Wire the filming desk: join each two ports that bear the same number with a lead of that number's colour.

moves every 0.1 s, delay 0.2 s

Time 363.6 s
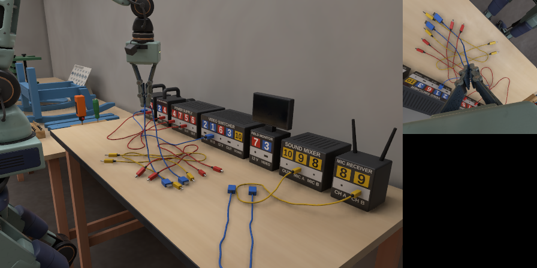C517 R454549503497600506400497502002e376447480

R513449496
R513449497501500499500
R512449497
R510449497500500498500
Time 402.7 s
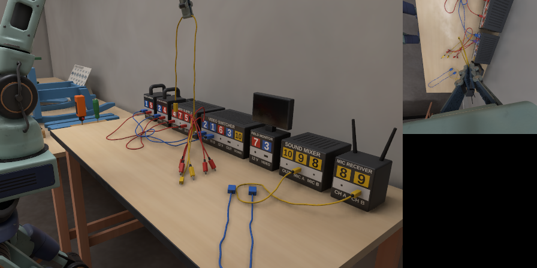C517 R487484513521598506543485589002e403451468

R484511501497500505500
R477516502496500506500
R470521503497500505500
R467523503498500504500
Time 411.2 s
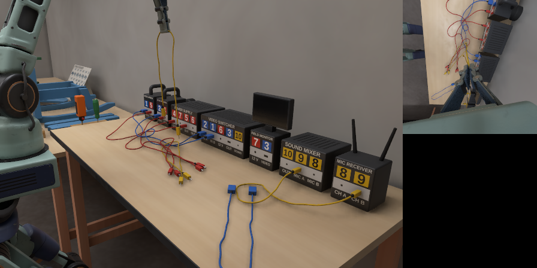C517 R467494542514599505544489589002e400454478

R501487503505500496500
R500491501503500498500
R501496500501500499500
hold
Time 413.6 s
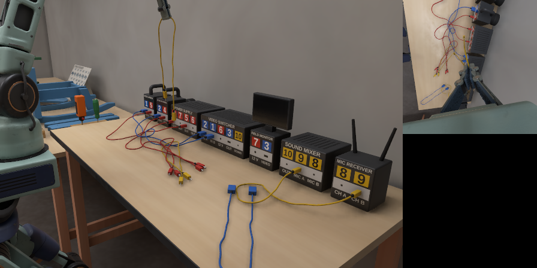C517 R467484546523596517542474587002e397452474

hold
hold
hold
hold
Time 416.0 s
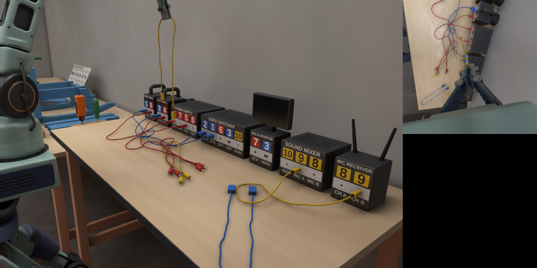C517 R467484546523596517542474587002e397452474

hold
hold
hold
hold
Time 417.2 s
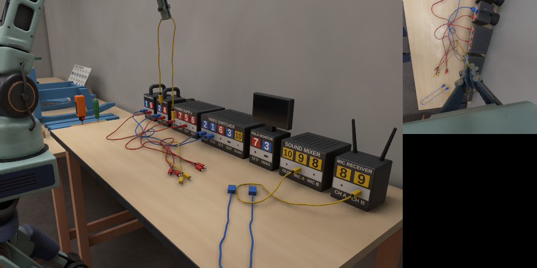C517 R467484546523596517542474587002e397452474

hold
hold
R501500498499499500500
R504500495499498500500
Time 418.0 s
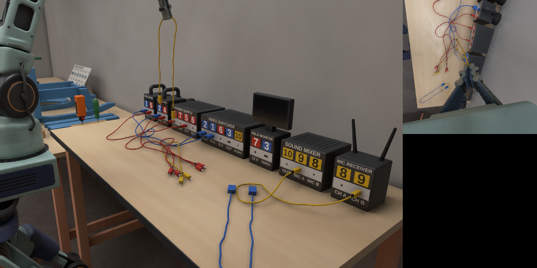C517 R469484544523596516539476589002e398452474

R522500467494489499500
R525500462493487499500
R528500456493485499500
R532500450493483499500
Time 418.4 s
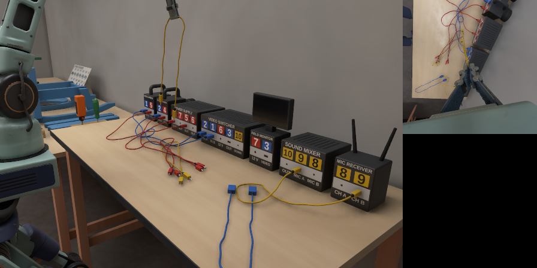C517 R477484532521597512527482595002e400451471

R536500445494481498500e512500490
R539500441494478497500e513501489
R541500438494478495500e514501486
R542499436494478493500e514501484
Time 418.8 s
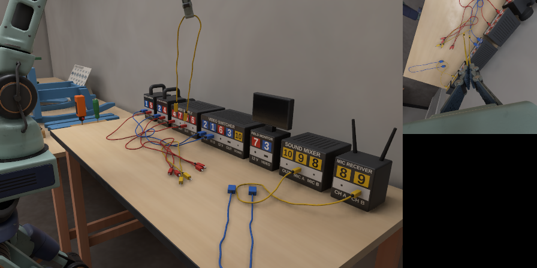C517 R488484514520598509505490599002e405451467

R542499435494477492500e513501484
R543500436493477490500
R543500436492477488500
R543500437491478487500
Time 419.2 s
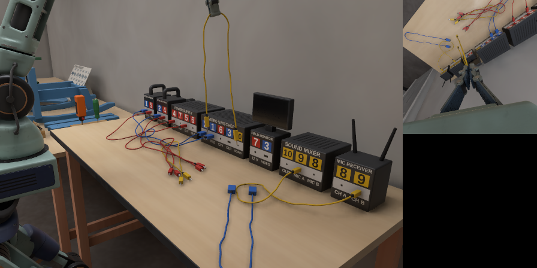C517 R509484483526596509467500595002e412452460

R543499437489479486500
R544499436487479485500
R542499438485480484500
R541499440484482484500
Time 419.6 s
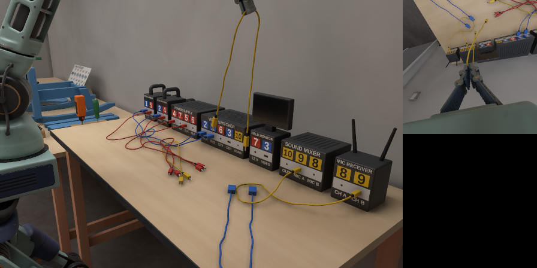C517 R528484454540591508440520577002e418453452

R538499445483484485500
R535500451483486487500
R531502457484489489500
R527507463486491491500
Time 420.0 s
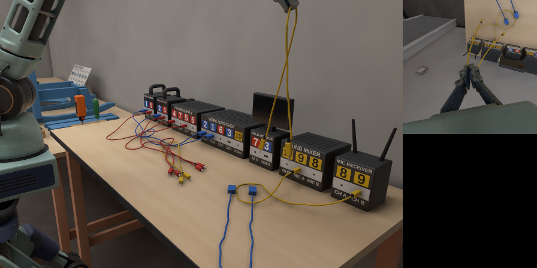C517 R545484428558582502429549551002e424456445

R523517470488492495500
R518527474490493499500
R508539482494495505500
R494547489497496512500
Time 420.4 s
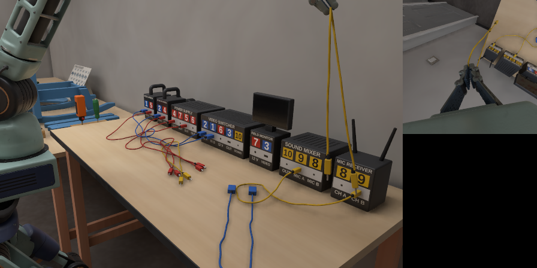C517 R557488410567574495430566528002e429459439

R476551498501497519500
R461554504504498525500
R452554509505499529500e516512501
R450554511506500530500
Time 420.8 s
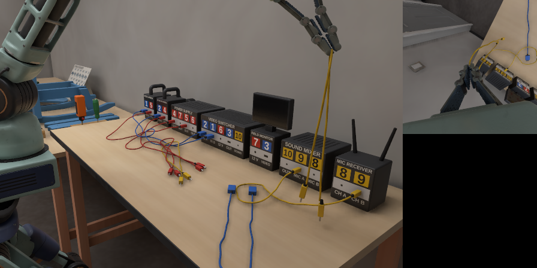C517 R554507404555584495419555520002e434463437

R450555513506500527500
R451554511505500522500
R450554512503500514500
R453552511502500507500
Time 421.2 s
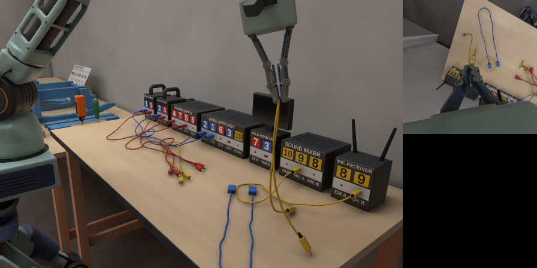C517 R533531409518598503404516522002e439466437

R452552511
R453553511500501502500
R453553511500501503500
R453553511
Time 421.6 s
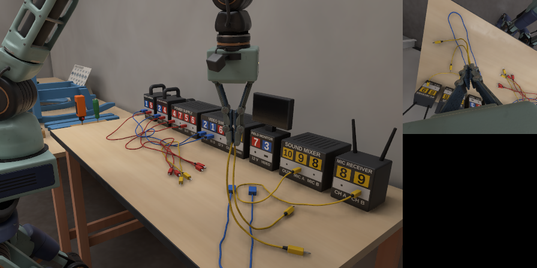C517 R512555414504600507402503522002e431460440

R454552510
R455550510e495497503
R462542509e500500502
R470534507e502501500
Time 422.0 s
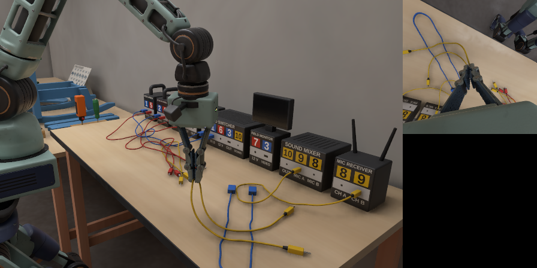C517 R491578419502600507403500523002e425456441

R479523504
R487514503500500500532
R494506501
hold
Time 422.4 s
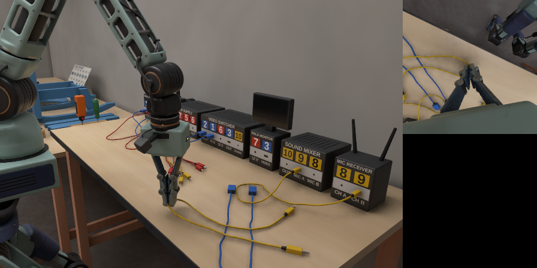C517 R477593422502600507403500523002e425456442

hold
hold
hold
hold
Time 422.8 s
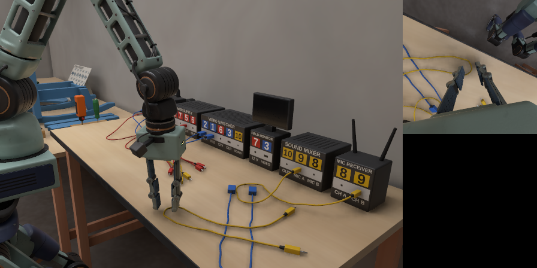C517 R476595422502600506403500523034e425456441

hold
R500481500
R500463500
R499460500
R499468500
R500482500
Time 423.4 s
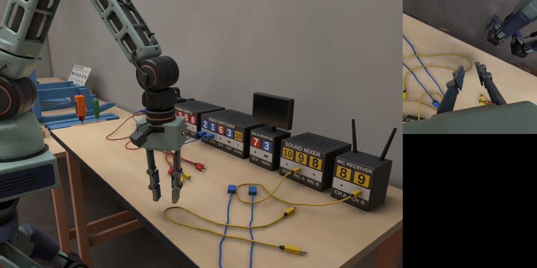C517 R476587422502600506403501523034e419453442

R500494500
hold
R500500500
hold
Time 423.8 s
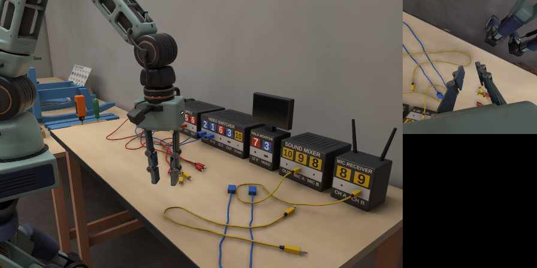C517 R476578422502600506403501523034e413451442

B500497500
B500491500
B500484500
B500477500
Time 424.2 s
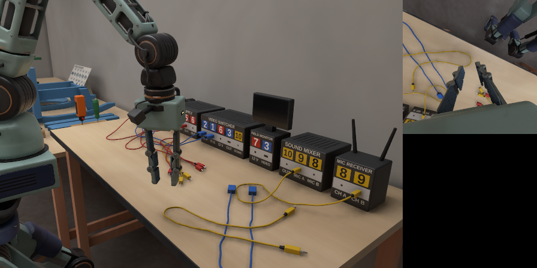C517 R476578421502600506403500523034e413451442

B500472500
B500469500
R500500500 B500467501
B500467501
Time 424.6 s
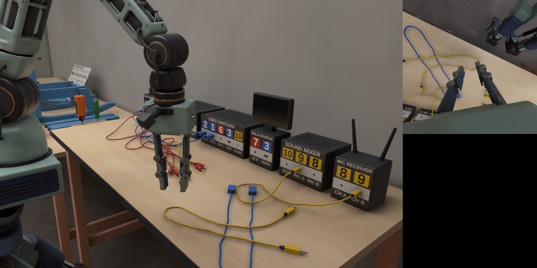C517 R482578413502600506403500522034e419451435

B500467500
B500468500
B500472500
B499476500
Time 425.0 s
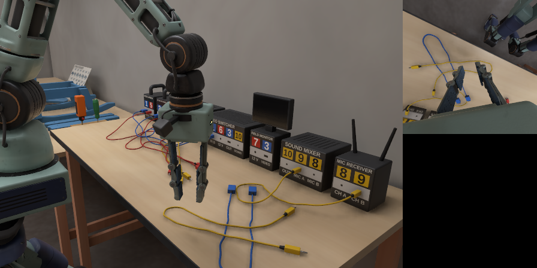C517 R491578401502600507403500522034e428451423

B499482500
B500488500
hold
hold
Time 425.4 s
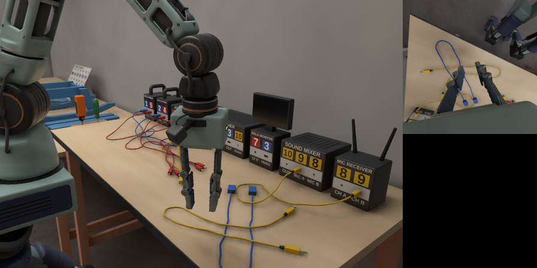C517 R497578393502600507403500522034e434451414

hold
hold
hold
R507500504501502500500
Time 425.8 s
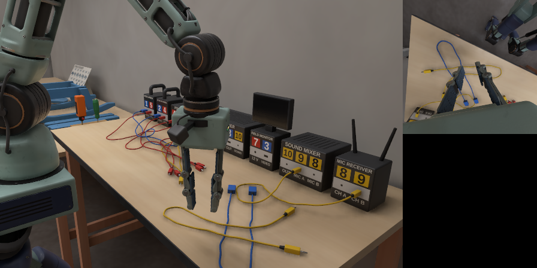C517 R497578393502600507403500522034e435451414

R517500509502505499500
R531500515504510499500
R542499521506514498500
R549499524507516497500
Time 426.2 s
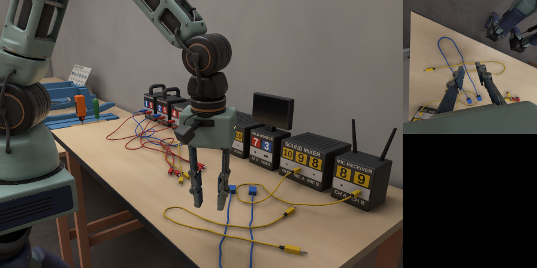C517 R503578396503600509404500528034e437451414

R551499526507516497500
R552499526506517496500
R552499526506517496500
R550499525506516495500
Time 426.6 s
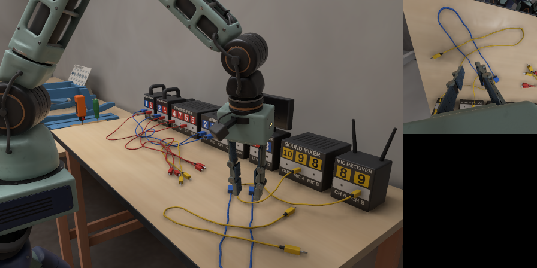C517 R521578405508598516412500547034e448457416

R546501523505515495500
R534508517504512496500
R522515511503507496500
R511518504501503497500
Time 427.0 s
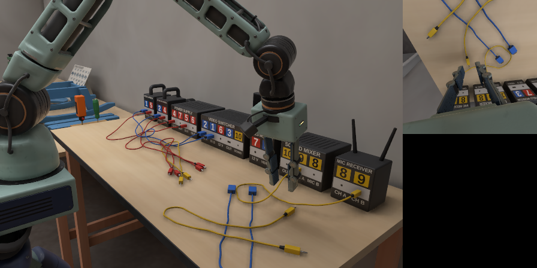C517 R545578417519596521427499569034e458464419

R503517500
R500512500
R500506500
hold
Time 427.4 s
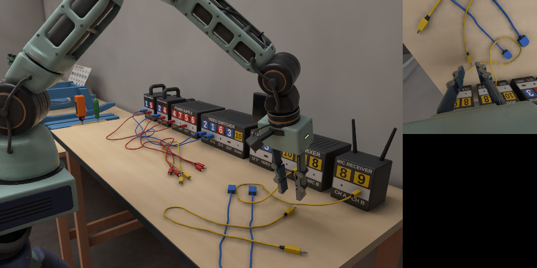C517 R549586419522595521430500572034e463468420

hold
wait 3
R499509500500501500500e503504503
R499517500e507507502
R499522501500501500500e509508500
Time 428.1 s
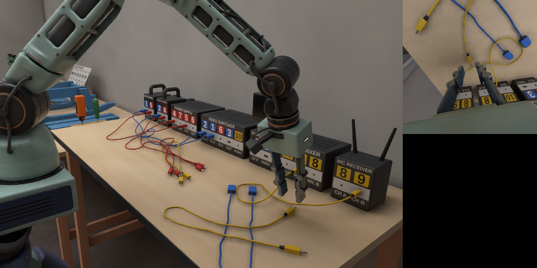C517 R549587419522595521430500572034e463469419

R499521500e509508498
R500515500e506506498
R500509500500500500466e504504499
Re502502500
